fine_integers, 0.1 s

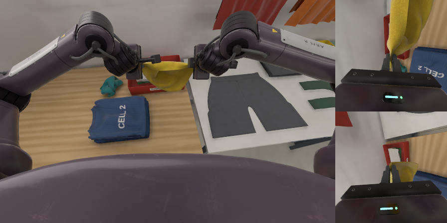R 551 -110 408, 70 8 -71, -71 -1 -71, 6. L 551 111 408, 71 -7 -70, -71 0 -71, 7. Base. Head 0 62. Camera 121 0 802, 47 0 -88, 0 -100 0
55079,-11033,40751,-17712,17069,-6555,564,55130,11094,40781,-17546,18028,-8025,698,0,0,0,8,10823

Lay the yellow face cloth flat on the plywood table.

55129,-11049,41366,-17722,17075,-6564,701,55220,11141,41326,-17549,18007,-8044,507,6,8,-2,8,10807
